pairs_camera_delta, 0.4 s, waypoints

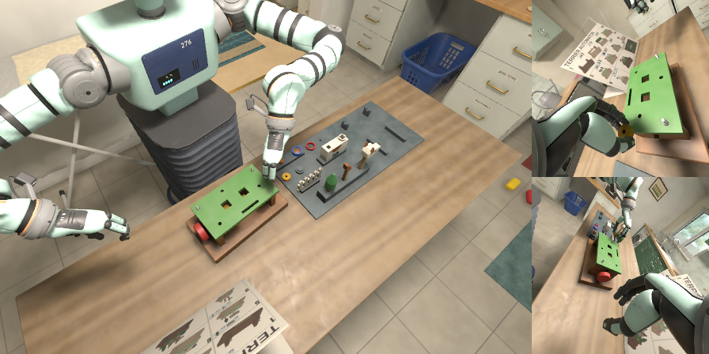R -308 115 541, 2 54 84, 99 -10 4, 32, tips 13 17 105, 20 62 105, 5 62 106. L 13 -15 676, 2 54 84, 15 -83 53, 17, tips 13 -24 104, 20 -53 105, 5 -54 105. Base. Camera 699, -1 -54 -84

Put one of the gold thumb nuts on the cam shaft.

R: position x=+0 y=+0 z=+0 grip=+1 thumb thumb_x=+0 thumb_y=-1 thumb_z=+0 index index_x=+1 index_y=+0 index_z=+0 | L: position x=-87 y=+29 z=-32 rotation rx=-0.3 ry=-6.1 rz=-9.6 grip=-14 thumb thumb_x=+1 thumb_y=-8 thumb_z=-2 index index_x=-1 index_y=+5 index_z=-2 middle middle_x=+0 middle_y=+3 middle_z=-1 | base forward=+0 left=+0 turn_left=+0.0
